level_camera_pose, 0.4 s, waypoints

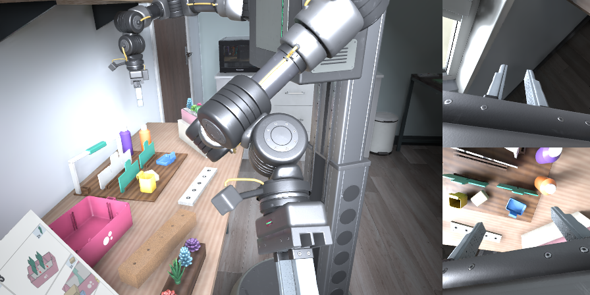R -335 319 1230, 0 100 0, -26 0 97, 110. L 78 321 249, 5 70 -71, -25 70 67, 30. Camera 604, -2 40 92, 100 4 0
R416580558500600500474500597110 L519580312505570429475570567030

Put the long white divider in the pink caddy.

L513587328516591461443541571030
